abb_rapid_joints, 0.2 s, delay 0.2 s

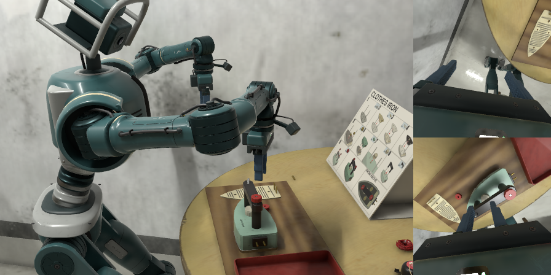R joints 104 40 -99 106 101 -87 88, 438 -147 958, -1 1 -100, -40 -92 0, 36. L joints 96 73 -76 126 -77 105 -126, 341 297 1008, 0 1 -100, 0 -100 -1, 110. Torso joints 343. Base. Camera 203 -1235 1467, 9 93 -35, 99 -10 -4
T_ROB_R: MoveAbsJ [104.3,39.5,-99.1,105.7,101.2,-87.1,88.4], vmax, fine, tool0;
T_ROB_R: g_MoveTo 35.9;
T_ROB_L: MoveAbsJ [96.5,73.1,-76.4,125.6,-76.7,105.2,-125.5], vmax, fine, tool0;
T_ROB_L: g_MoveTo 110.0;
Set_torso [343.2];
Set_base [0.0,0.0,0.0];

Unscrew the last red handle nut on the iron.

T_ROB_R: MoveAbsJ [107.0,47.1,-102.0,110.7,101.4,-86.6,127.8], vmax, fine, tool0;
T_ROB_L: MoveAbsJ [96.6,73.0,-76.4,125.6,-76.6,105.2,-125.5], vmax, fine, tool0;
Set_base [-0.2,0.1,0.0];
